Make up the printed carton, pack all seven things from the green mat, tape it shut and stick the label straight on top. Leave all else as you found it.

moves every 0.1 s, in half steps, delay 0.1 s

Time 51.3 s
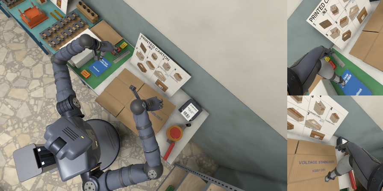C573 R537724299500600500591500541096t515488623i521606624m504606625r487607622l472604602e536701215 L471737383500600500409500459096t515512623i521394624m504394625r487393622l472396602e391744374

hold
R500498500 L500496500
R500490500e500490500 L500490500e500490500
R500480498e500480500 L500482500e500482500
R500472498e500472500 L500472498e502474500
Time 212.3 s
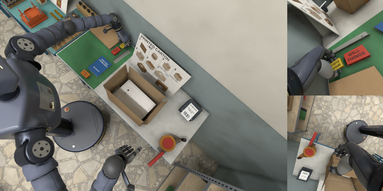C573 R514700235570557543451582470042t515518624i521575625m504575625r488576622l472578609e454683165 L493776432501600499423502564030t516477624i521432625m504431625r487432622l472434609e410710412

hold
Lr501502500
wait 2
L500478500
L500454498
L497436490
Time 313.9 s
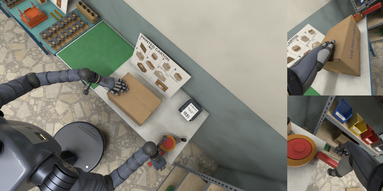C573 R554760220500600500566500424062t515509624i521585625m504586625r487586621l473588609e479741190 L479754330526596496405526516030t555396574i527357597m504346601r482355597l460377585e367730332

R502536502
R502538502
R502542502
R500546502
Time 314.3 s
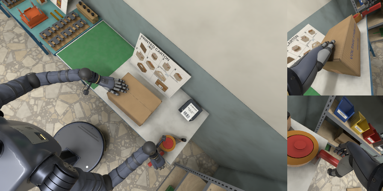C573 R554767220500600500566500425062t515509624i521585625m504586625r487586621l473588609e476743191 L479754329526596496405526516030t555396574i527357597m504347602r482355597l460377585e367730332

R500548502
R502548502
R502548502
R500548502
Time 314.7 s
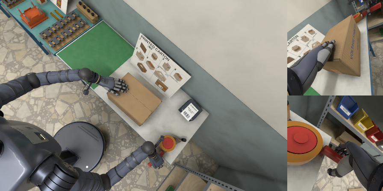C573 R554778220500600500566500425062t515509624i521585625m504586625r487586621l473588609e473744192 L479754329526596496405526516030t555396574i527357597m504347602r482355597l460377585e367730332

R500538500e496502499
R502526500
R502514502 Li499502503m499507508
hold
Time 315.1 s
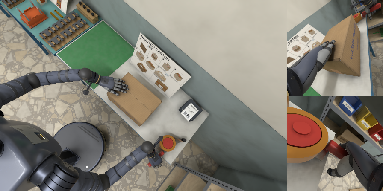C573 R554785220500600500566500425062t515509624i521585625m504586625r487586621l473588609e472745191 L479754329526596496405526516030t555396574i527357597m504347602r482355597l460377585e367730332

hold
Li499504504
Lm499507507
hold
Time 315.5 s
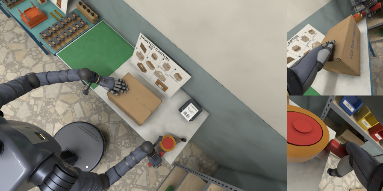C573 R554785220500600500566500425062t515509624i521585625m504586625r487586621l473588609e472745191 L479754330526596496405527516030t555396574i527357597m504346602r482355597l460377585e367730332

R502500500 Li499502502
hold
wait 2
Ri500489500m499491500r500490500l498493501 Lm498507508
Ri502494501m498494502r497494502l498487502
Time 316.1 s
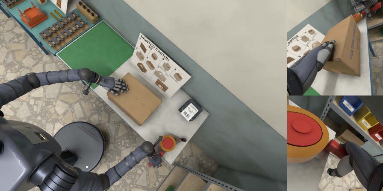C573 R554785220500600500566500425061t515509624i521585626m504585625r487586622l472587609e472745191 L479754330526596496405526516030t555396574i527356597m504346601r482355597l460377585e367730332

Ri502486499m500487497r498487498l498487502
Ri501486498m501487497r499487498l499487501 Lm499507507
Ri500487497m501487496r501487497l500488500 Lm499506506
Ri499487496m501488495r502488496l501488499
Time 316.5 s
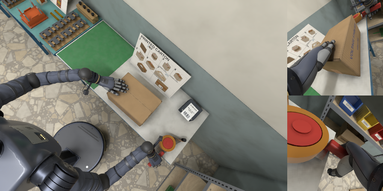C573 R554785220500600500566500425045t515509624i523567624m504570623r485569620l470570611e472745191 L479754329526596496405527516030t555396574i527356596m504346602r482355597l460377585e367730332

Ri499488496m501488495r502488496l502488498 Lm499507507
Ri499488495m500489494r502488495l504489498 Li500503503
Ri498488494m500489493r501489494l505490497
Ri498489494m500490493r501489494l505490496
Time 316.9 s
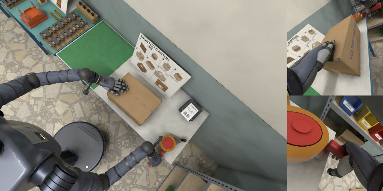C573 R554785220500600500566500425030t515509624i522552619m505555616r488554615l473556609e472745191 L479754330526596496405526516030t555396574i527356596m504346602r482355597l460377585e367730332

Ri499489493m500490492r501490493l505490496 Lm499507508
Ri499490493m500491492r502490493l504491495 Li499503504
Ri500492494m500492496r502492494l502495497
Ri500494494m500492491r502492492l504492495
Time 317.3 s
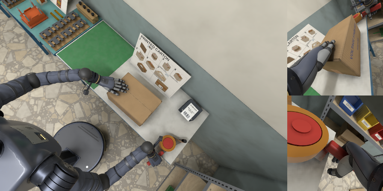C573 R554785220500600500566500425016t515509624i520538610m505542606r489541606l478543604e472745191 L479754330526596496405526516030t555396574i527356596m504346602r482355597l460377585e367730332

Ri499495494m500493491r501492491l504492494 Lm498507507
Ri499496494m500493490r501492491l504492494
Ri499497495m500494490r500493491
Ri499498496m501494490r501494491
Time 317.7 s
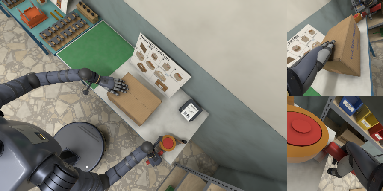C573 R554785220500600500566500425008t515509624i519531602m505533596r491531596l480535598e472745191 L479754329526596496405527516030t555396574i527356597m504347602r482355597l460377585e367730332

Ri500499496m501495490r501494490 Lm499507507
Ri500499496m501496490r501495490l502500499
Ri500500496m501496490r500497492
Ri500500496m500496490r500496490
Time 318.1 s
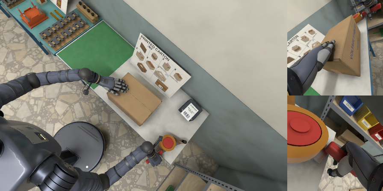C573 R554785220500600500566500425006t515508624i519530597m506528587r492526587l481532596e472745191 L479754330526596496405527516030t555396574i527356597m504347602r482355597l460377585e367730332

R500500500500502502500i500500496m500497490r500496490
Ri500500496m499497490r500497490
Ri500500496m499500495r500498492 Li500504503
Ri500501497m500503499r500503499l502502499
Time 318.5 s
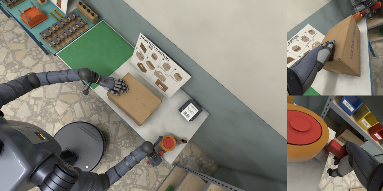C573 R554785220500600500565500424004t515508624i519530592m506525577r492522576l481533596e472745192 L479754330526596496405527516030t555396574i527356597m504347602r482355597l460377585e367730332

Ri500500496m500504501r500503499l503497495
Ri500500496r500503500l503496494 Li499505504
Ri500500495l503495494 Li499504504
Ri500500496m500501499l503496494
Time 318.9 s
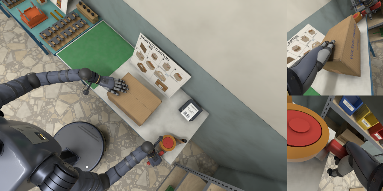C573 R554785220500600500565500424005t515509624i519530586m505528577r492525574l481531593e472745192 L479754329526596496405526516029t555396574i527357596m504347602r482355597l460377585e367730332

Ri500501496l504496493
Ri500501496l504495492 Li499504505
Ri500501496l505495491 Lm499507508
hold
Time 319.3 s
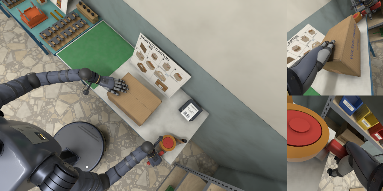C573 R554785220500600500565500424006t515509624i519531581m505528577r492525574l482527587e472745191 L479754329526596496405526516029t555396574i527357597m504347602r482355597l460377585e367730332

Ri500501496l502501498 Li499504505
Rl501502499
Ri501501497 Lm498506507
Li500503504
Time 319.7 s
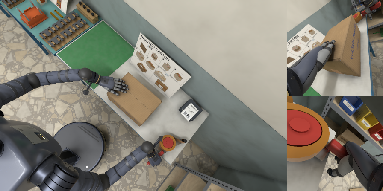C573 R554785220500600500565500424006t515509624i519532579m505528576r492525574l482528585e472745191 L479754330526596496405527516030t555396574i527357597m504347602r482355597l460377585e367730332

Rt494499500i501501497m500503499r499503499l501505501 Lm498506506
Rt495514500i500501496r499502497l503500496 Lm498507507
Rt497524500 Li499502503m498506506
Rt501527498l503499497
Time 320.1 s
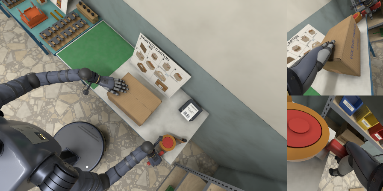C573 R554785220500600500566500424000t510520625i520533579m505530576r491527573l482529583e472745191 L479754330526596496405527516030t555396574i527356597m504346602r482355597l460377585e367730332

Rt505530493 Lm498507506
Rt507530488m500501498
Rt507529486 Lm498507507
Rt506526485 Lm499508508
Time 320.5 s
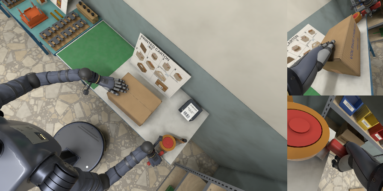C573 R554785220500600500566500425000t516546618i520534578m505532576r491527573l482530583e472745191 L479754330526596496405526516030t555396574i527356597m504346601r482355597l460377585e367730332

Rt505525484
Rt505524484 Li500503502
Rt505523484 Lm499508509
Li500502501
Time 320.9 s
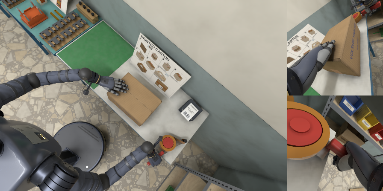C573 R554785220500600500566501425000t518554611i520535577m505533576r491527573l482530583e472745191 L479754330526596496405526516030t555396574i527357597m504346601r482355597l460377585e367730332

Rt508520486 Li499503502
Rt508520487
R502496502498502500500t509520487 Li500502502
R502486502 Li500501501
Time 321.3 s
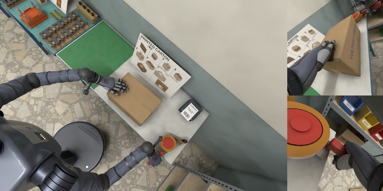C573 R554785220500600500566501425000t518555610i521536578m505532576r491527573l482530583e472745191 L479754330526596496405526516030t555396574i527357595m504346602r482355597l460377585e367730332

R504472501
R504460501500500500500t507518488m500500499
R507448505500492500500 Li499501502
R514442512502480500500 Li499501503m498508508
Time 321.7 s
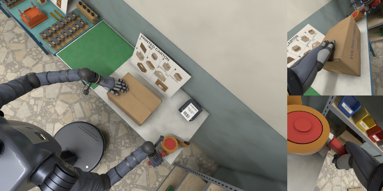C573 R554777220498600499568500426000t520558609i521538578m505532576r491527573l482530583e475744191 L479754330526596496405527516031t555396574i527355594m504347602r482355597l460377585e367730332

R525436517504468501500m500501499 Li499502504
R534432524505452503500m500502499l503500498e539470472 Li499505506
R540432529505442503500e544464468 Li499506507
R542436528505438505500l502501498e542460472 Li499506507
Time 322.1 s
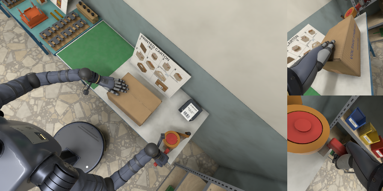C573 R561763225495600499588504453000t520558609i521538578m505533575r491527572l482530582e483737186 L479754330526596496405527516030t555396574i527356596m504347602r482355597l460377585e367730332

R546438528505436503500e541460476 Li499506506
R548442526502438500500e539458478
R549450521499438496500
R553456517497438492500 Li500504504
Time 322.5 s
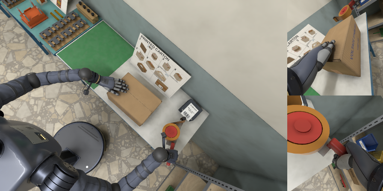C573 R570752229494600496600506493000t520558609i521538578m505533575r491527572l481530582e491730182 L480754329526596496405527516029t555396574i526358598m504347602r482355597l460377585e367729332

R554464513496438488500 Lm499507507
R558472510496438484500
R558476508493440481500
R554476513493442479500
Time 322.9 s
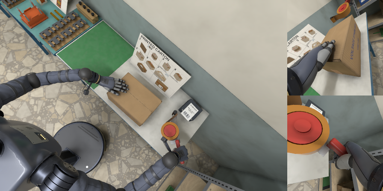C573 R584744231509599488590497544000t520558609i521538578m505533575r491527572l481531582e499719178 L480754329526596496405527516029t555396574i527358598m504347602r482355597l460377585e367729332

R551474521492442475500 Li500503504
R547470530492444473500
R542466539494446471500 Li500503503
R539462547496446468500 Li500503503m499507508
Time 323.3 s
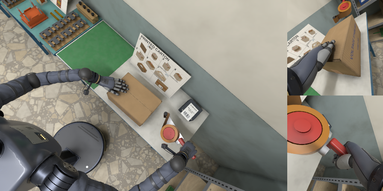C573 R594738236531594488565489575000t520558609i521538578m505533575r491527572l481531582e502714177 L479754330526596496405527516029t555396574i527357598m504347602r482355597l460377585e367729332

R534458556495446466500
R527456563495448464500 Lm499507508
R519454566495450462500
R507454566496452460500 Li499503503m498506507
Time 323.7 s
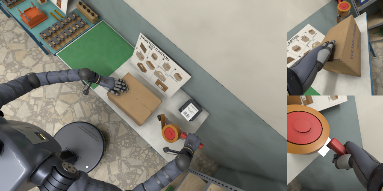C573 R602727251561579502521481596000t520558609i521538577m505533575r491527572l481531582e508708180 L479754330526596496405527516030t555396574i527357597m505346602r482355597l460377585e367729332

R491454562498454458500 Lm498506506
R474454560500456458500 Lm498505506
R460454558500458456500 Li499503503m498506507
R448454558501460453500 Lm498505506
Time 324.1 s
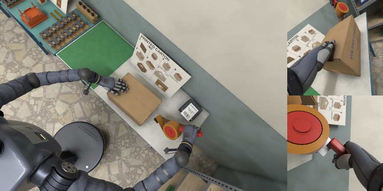C573 R598716265580554525481482597000t520558609i521538577m505533575r491527572l481531582e507711181 L479754330526596496405526516030t555396574i527356596m504346602r482355597l460377585e367729332

R435454556503460451500 Lm498507507
R427452555503462449500 Li500503504m498506506
R429454553503464451500
R436460545504468457500
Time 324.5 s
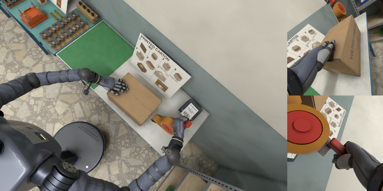C573 R585706276585524547453492588000t520558609i521538577m505533575r491527572l481531582e503716181 L479754330526596496405526516030t555396574i527356596m504346602r482355597l460377585e367729332

R451468537503476467500 Lm499507506
R467480527501484480500
R484488514500490488500 Lm499507507
Li499504504m498508508
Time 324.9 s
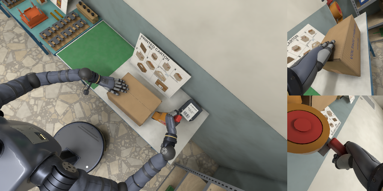C573 R575699284579504561439502579000t520558609i521538577m505533575r491527572l481531582e500722185 L479754330526596496405526516030t555396574i527356597m504346601r482355597l460377585e367729332

R500498502
Li499504504
Lm499508508
R498502502496502503500 Lm499508509
R495508507492508501500 Li500503504
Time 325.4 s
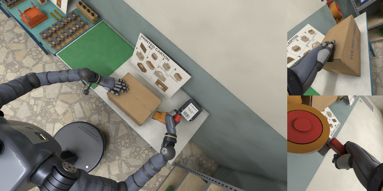C573 R574699284579503561439503579000t520558609i521538577m505533575r491527572l481531582e500723185 L480754329526596496405526516029t555396574i526357597m504347601r482355597l460377585e367729332

R490510512488514500500
R484512514488516500500 Lm499507508
R480510517490514497500 Li500502503
R476506519492508499500 Li500503503
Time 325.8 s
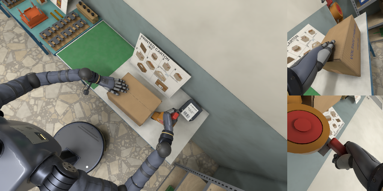C573 R572701286584506554446509583000t520558609i521538577m505533575r491527572l481531582e500720182 L479754330526596496405526516030t555396574i527357597m504347602r482355597l460377585e367729332

R475502524496504501500 Li499504504m499507507
R473500526498502500500 Li499505505
R475496524498500500500 Li500503503
R480486519r500500499
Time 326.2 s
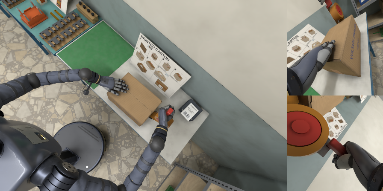C573 R567702290586506550450514585000t520558609i521538577m505533575r491527572l481531582e500721183 L480754329526596496405526516030t555396574i527357598m504347602r482355597l460377585e367729332

R486476512r500501498 Li500502502m499507507
R491470507
R495466505
R497466505r499501498
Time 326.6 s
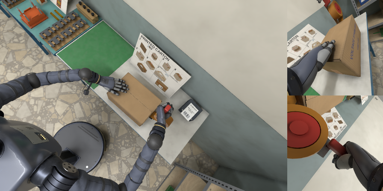C573 R565697292586505550450517585000t520557610i521538577m505533575r491529571l482532582e502719185 L480754329526596496405527516030t555396574i527357597m504347602r482355597l460377585e367729332

R495466507503502508500
R490468512501502504500
R482472517498500500500e509502521
R473478524493500497500
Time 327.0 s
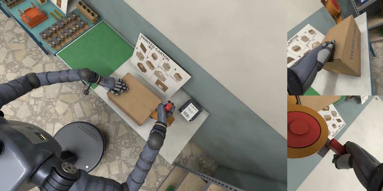C573 R564690293587504550450520584000t520557610i521538577m505533575r491529571l481532582e505717187 L479754329526596496405526516030t555396574i527357597m504347602r482355597l460377585e367730332

R464484533491500493500m500502499
R455490541488500488500 Lm499507508
R450498545486502486500
R446502550486502486500e503516552
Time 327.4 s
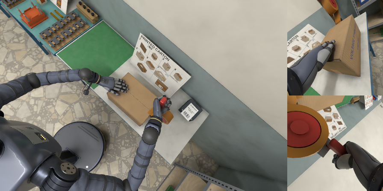C573 R556686299587498550454535582000t520558609i521538577m505534574r491529571l481532582e508716193 L479754329526596496405526516030t555396574i527357597m504346602r482355597l460377585e367730332

R443506553486500488500e499522561 Li500502502
R439506555489500491500e499520561
R439506555491500495500e497520561 Lm499507507
R441510553494500499500
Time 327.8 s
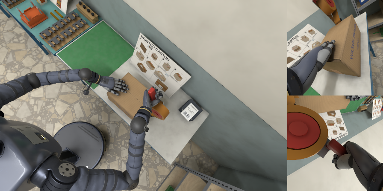C573 R546686308586492550460550577000t520557610i521538577m505534574r491530571l481532583e509718202 L479754329526596496405526516030t555396574i527357597m504346602r482355597l460377585e367730332

R448514550496500499500 Li500502503
R456514545496500499500 Lm499508508
R458514542496500499500 Li499502503m499508509
R456514543496500499500 Li499501502
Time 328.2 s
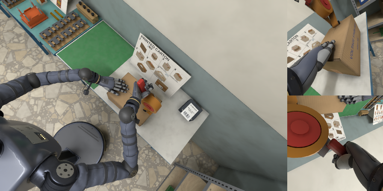C573 R534686318586491550462556574000t520557610i521538577m505534574r491529571l481532582e508720215 L479754330526597496405526516030t555396574i527357597m504346601r482355597l460377585e367729332

R456512543495500497500e479520549 Li499502502m499508509
R458512542495498497500 Li499504504m499508508
R463512538496498499500 L498508500i500502501m499507507
R475512526498500498500 L498496500i500501500m499507507
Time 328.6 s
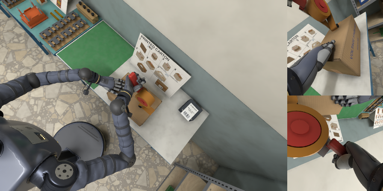C573 R523687327585489551465561571000t521557609i521538577m505534574r491529571l481532582e504723228 L479754329526596496405526516029t555396574i526358599m504347602r482355597l460377585e367729332

R486510516 L495488495501494508500i500500499m499507507
R493508509 L494482483500484502500i500499497
L491488463501474496500i501497496m500504504
L487502439503460490500i501496495m501498498e483560436
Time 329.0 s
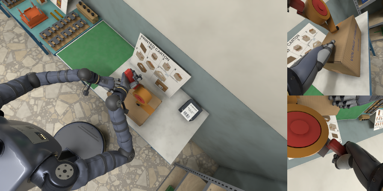C573 R521687330585488551466562571000t521557609i521538577m505534574r491529571l481532582e503723231 L478751328525597498404525511025t555396574i526361602m503353608r482355597l460377585e367730332

L485512425502452488500m501494494e482576402
L485514423502448486500m501494493e487574381
L486516431502452486500
L488522447503464490500m500498498
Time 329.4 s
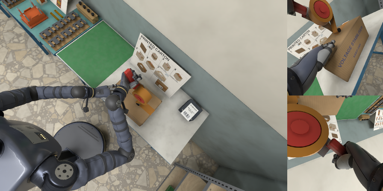C573 R520687330585488551466562571000t521557609i521538577m505534574r491529571l481532582e503723231 L475753312533594510410535474028t555396574i527359601m504348603r482355597l460377585e362747306

L494528469503478493500
L498532486502490498500
L500528498
L500520500i500499498
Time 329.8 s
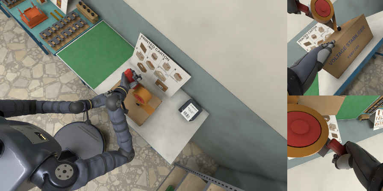C573 R520687330585488551466562571000t521557609i521538577m505534574r491529571l481532582e503723231 L474757306536592516417540462030t555396574i526357598m504346601r482355597l460377585e361750297

hold
Li501504503
Li501501500m501503503
R497508507 Li501504503r500502503
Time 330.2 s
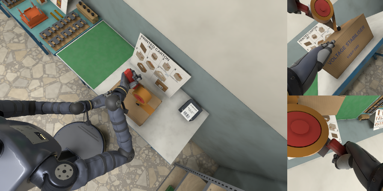C573 R520687330585488551466562571000t521557609i521538577m505534574r491529571l481532582e503723231 L474758306538591517417542462031t555396574i526356596m504345600r482354596l460377585e360751296

R488510514 Li502501500m501503504
R475510526498500500500 Li502504503
R463512536 Li502501499m501504504
R454512543500500500500 Li502504502
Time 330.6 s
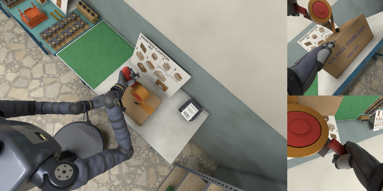C573 R516687333585487551467563570000t521557609i521538577m505534574r491529571l481532582e502723234 L474758306538591517417542462031t555396574i526356596m504345601r482354597l460377585e360751296

R452512545500500498500 Li502500497
R452514545 Lm500504505
R452514545500500500500e462512546 Li502498495m500504505
R452514545500500500500 Li501500499l500499500
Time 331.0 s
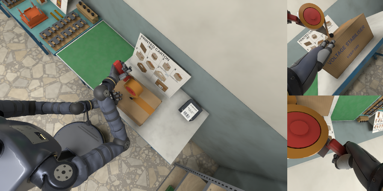C573 R505688344585485551470565570000t521557610i521538577m505534574r491529571l481532583e495724247 L474758306538591517417541462031t555396574i528355593m504345600r482354596l460377584e360751296

R450514545500500500500 Li500499500m501505506
R450514545500500500500 Li498502505m501506507r501503503l500501501
R452514545500500500500e477490538 Ll500501500
R452514545498500500500e487482536 Li499501503m501507508r501504504l500500499
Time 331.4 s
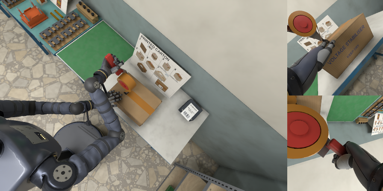C573 R495689352584484551472567568000t521557610i521538577m505534574r491529571l481532583e489723255 L474758306538591518417541462031t555396574i528355594m504345600r482354596l460377585e360751296

R452514545498500500500e479486537 Li499502503r501504505l500500501
R452514545500500500500 Li499501502m501507508r501504505l500500501
R450514545500500500500 Li499502503m501507508r501504505
R452514543500500500500 Li499502503m501507508r501504505l500499499
